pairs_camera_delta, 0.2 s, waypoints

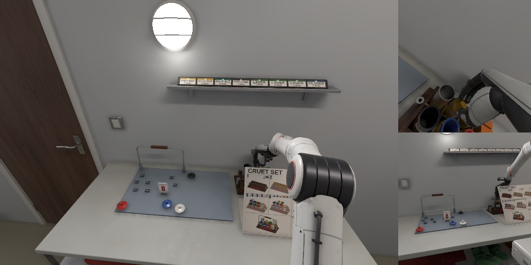R 347 201 992, 1 85 52, 4 -52 85, 21, tips 22 46 177, 34 89 178, 9 89 177, -14 58 85, -31 56 77. Base. Camera 785, 0 -87 -49

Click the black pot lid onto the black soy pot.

position x=+0 y=-1 z=+0 grip=-1 thumb thumb_x=+0 thumb_y=+0 thumb_z=+0 index index_x=+0 index_y=-1 index_z=+0 middle middle_x=+0 middle_y=-1 middle_z=+0 ring ring_x=+0 ring_y=-3 ring_z=+5 little little_x=+1 little_y=+0 little_z=+2 | base forward=+0 left=+0 turn_left=+0.0
